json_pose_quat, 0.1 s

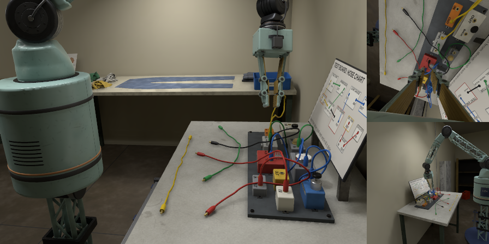R 211 -714 217, -37 1 -93, 22 -97 -10, 24. Base. Camera -886 -612 501, 93 18 -31, 17 -98 -5
{"arm": {"position": [0.211, -0.714, 0.217], "rotation": [0.029, -0.975, -0.119, 0.187], "gripper": 0.024}, "base": [0.000, 0.000, 0.000]}

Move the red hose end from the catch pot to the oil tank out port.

{"arm": {"position": [0.193, -0.714, 0.231], "rotation": [0.046, -0.964, -0.202, 0.163], "gripper": 0.027}}
